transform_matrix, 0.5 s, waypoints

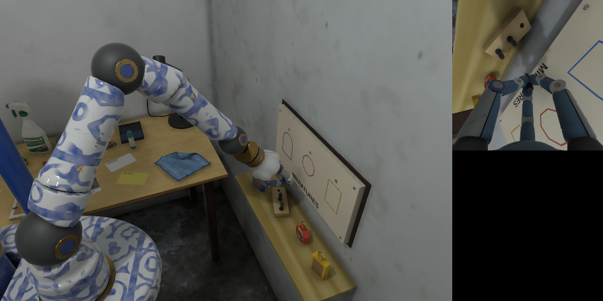R 575 304 140, 61 19 -77, 73 24 64, 0, tips 0 -6 145, 8 5 146, -8 4 146. Base. Camera 395 -403 820, 1 79 -62, 100 -5 -4
matrix: -0.306 0.734 0.607 0.575 0.952 0.241 0.188 0.304 -0.008 0.635 -0.772 0.140; gripper: 0.000; thumb: 0.000 -0.006 0.145; index: 0.008 0.005 0.146; middle: -0.008 0.004 0.146
base: 0.000 0.000 0.000

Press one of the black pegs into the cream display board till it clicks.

matrix: -0.288 0.449 0.846 0.589 0.958 0.148 0.247 0.244 -0.014 0.881 -0.473 0.187; gripper: 0.044; thumb: 0.000 0.021 0.124; index: -0.030 -0.017 0.107; middle: 0.030 -0.017 0.107
